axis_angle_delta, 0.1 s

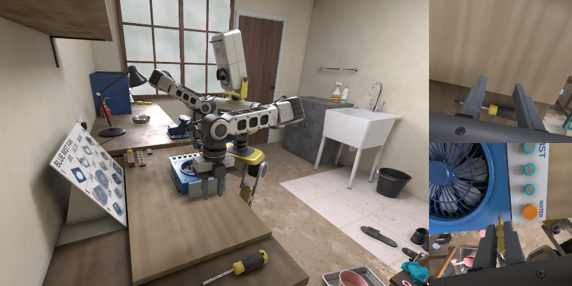R 256 -17 124, 1 0 -100, -39 -92 0, 11. L 567 241 151, 1 0 -100, -86 50 0, 37. Base. Camera 990 535 514, -77 -53 -36, -58 82 3

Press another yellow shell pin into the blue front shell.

right position: 0.0 0.0 -0.4; gripper: 0.0
left position: 0.0 0.0 0.0
